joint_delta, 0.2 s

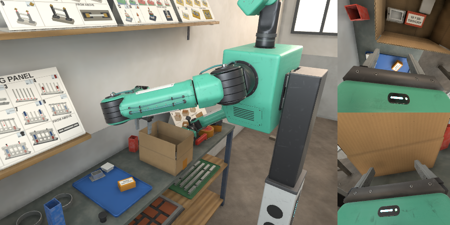R joints 30 34 -64 67 142 -57 63, 521 -96 865, -3 98 -22, 100 3 0, 110. L joints 72 35 -89 97 74 -83 -25, 583 151 1028, 0 1 -100, -100 -4 0, 77. Torso joints 836. Base. Camera -259 976 1619, 58 -72 -39, -78 -63 1

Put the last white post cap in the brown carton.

L495521506446507517421500 B500500500
